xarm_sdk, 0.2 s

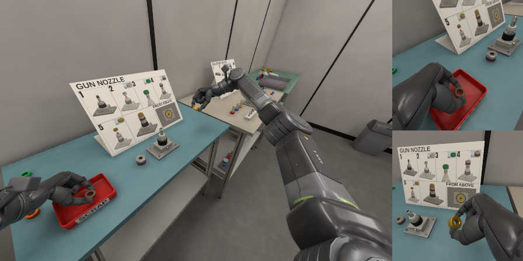R 634 -348 157, -20 64 -75, 95 30 0, 15, tips 14 26 124, 15 66 125, 7 45 62, -10 43 56, -22 42 51. L 468 104 33, -4 -50 -87, -100 8 0, 11, tips 15 -28 124, 15 -63 126, 7 -45 62, -11 -43 56, -22 -42 51. Base. Camera 152 -46 436, 68 -44 -59, -49 -87 8
right.set_servo_cartesian([634.3, -348.0, 156.6, 179.7, -41.8, 107.6])
right.set_gripper_position(130)
right.move_thumb(13.7, 25.8, 124.0)
right.move_index(14.8, 65.8, 125.4)
right.move_middle(6.8, 45.2, 62.2)
right.move_ring(-10.1, 43.2, 55.6)
right.move_little(-22.0, 41.6, 51.0)
left.set_servo_cartesian([468.0, 103.8, 32.9, -179.9, -30.0, -94.7])
left.set_gripper_position(98)
left.move_thumb(15.4, -27.8, 124.0)
left.move_index(15.5, -62.8, 125.6)
left.move_middle(6.8, -45.0, 62.2)
left.move_ring(-10.5, -43.2, 55.6)
left.move_little(-22.0, -41.9, 50.6)
base.move(0.0, 0.0, 0.0)

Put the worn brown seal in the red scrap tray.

right.set_servo_cartesian([634.5, -348.0, 156.7, 179.7, -41.8, 107.6])
right.set_gripper_position(2)
right.move_thumb(15.8, 40.7, 120.0)
right.move_index(17.1, 51.5, 121.3)
right.move_middle(6.8, 44.5, 63.1)
right.move_ring(-10.3, 43.5, 55.4)
right.move_little(-21.4, 41.3, 51.4)
left.set_servo_cartesian([468.0, 103.8, 28.0, -179.9, -30.0, -94.7])
left.set_gripper_position(0)
left.move_thumb(16.7, -38.8, 121.1)
left.move_index(17.0, -51.4, 121.5)
left.move_ring(-10.8, -43.5, 55.4)
left.move_little(-21.3, -41.0, 51.2)
base.move(0.1, 0.0, 0.0)
